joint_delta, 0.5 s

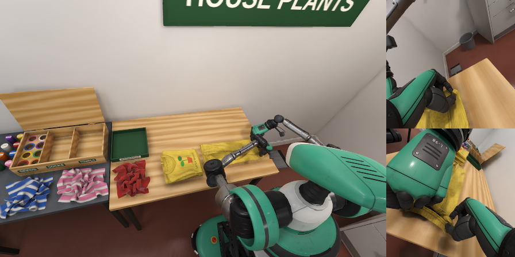R joints 62 48 -59 79 101 -70 -68, 536 -206 16, 1 0 -100, 9 100 0, 0, tips 15 38 122, 17 55 124, 6 44 64, -10 40 57, -21 40 52. L joints 63 3 -75 84 59 -60 -9, 413 -205 15, 1 0 -100, -15 99 0, 0, tips 15 -38 122, 16 -56 123, 7 -43 64, -10 -41 57, -22 -41 52. Torso joints 233. Base. Camera -34 487 971, 60 -24 -76, -26 -96 10

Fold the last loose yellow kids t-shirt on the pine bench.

R500494498497497502503500t501509497i501493497m500501500r500502499l500501499 L497508501504504498496500t501493498i501507498m500499499r499498499l500499499 B500500500
